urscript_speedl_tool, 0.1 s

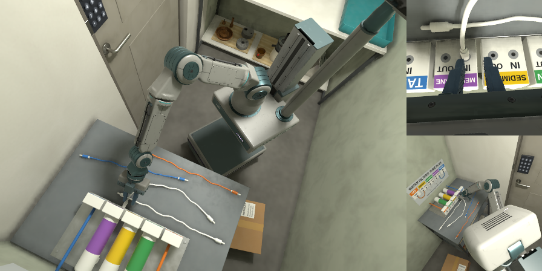R -212 931 72, -26 73 -63, 93 2 -37, 27. Base. Camera 1004, 9 93 36, 100 -10 0

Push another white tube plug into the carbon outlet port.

speedl(in_tool([0.000, 0.193, -0.098, -0.53, 0.04, -0.60]), a=5)
rq_move(193)
set_base([0.000, 0.000, -0.01])
